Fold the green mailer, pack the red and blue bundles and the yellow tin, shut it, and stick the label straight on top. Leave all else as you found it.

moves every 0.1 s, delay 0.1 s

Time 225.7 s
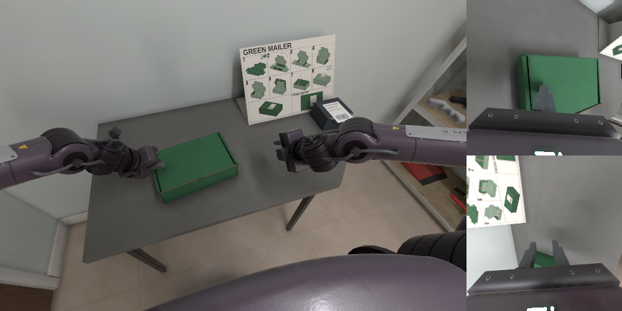C554 R536631354479572566525569433032e616551283 L439641344530583547587457522000e379548257 E483553

R564502524513502503500
R561505526513502503500e506497476
R560507528513502503500e502492494
R559507529513503503500
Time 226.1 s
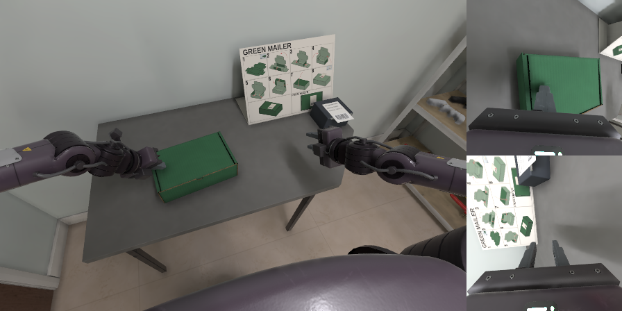C554 R568633368477555580519583448032e623553262 L439642345530583548587456521000e379550257 E483553

R558507529513503504500
R558507529512502504500
R559507528512503503500
R559507528512503503500
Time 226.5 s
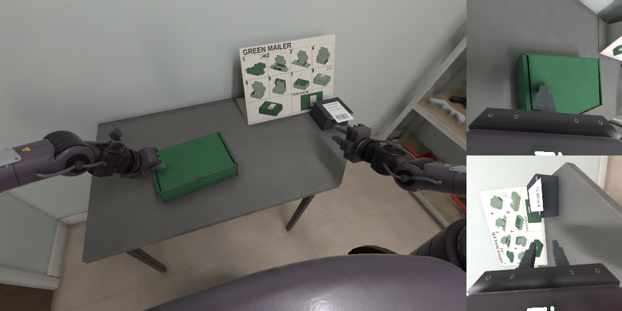C554 R594637381478538590512592464032e622554270 L439642345530583548587456521000e379550257 E483553

R557507528512503504500
R542504521509502503500e484522532
R517500509505501501500e493516511
Re499507500
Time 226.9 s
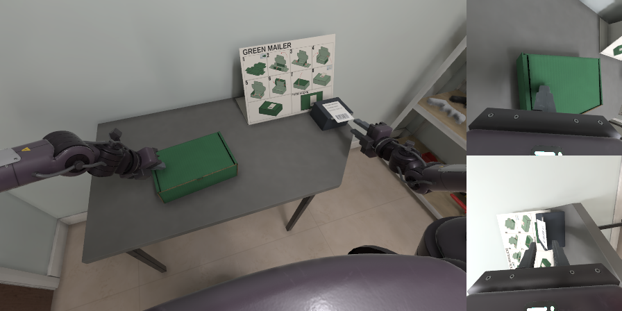C554 R612640389478526594508597475032e616560281 L439642344530583547587456521000e378549256 E483553

R499497499
hold
hold
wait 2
R497498500
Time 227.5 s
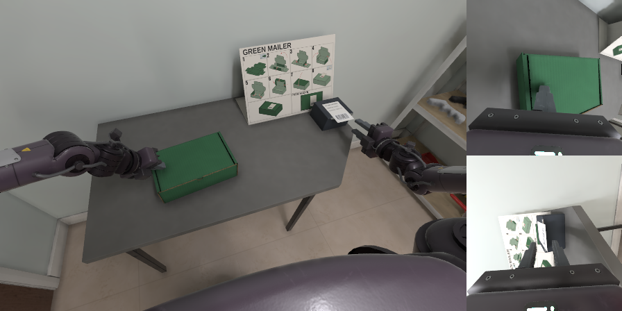C554 R612640389479525594508597476032e616561281 L439642345530583548587456521000e379550257 E483553

R497498501
hold
hold
hold
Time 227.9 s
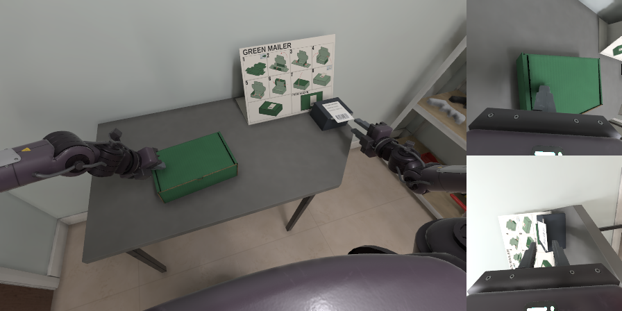C554 R612640390479525594508597476032e616561281 L439642345530583548587456521000e379550257 E483553

R496502512
R493506525500499500490
R492507527
R493505521
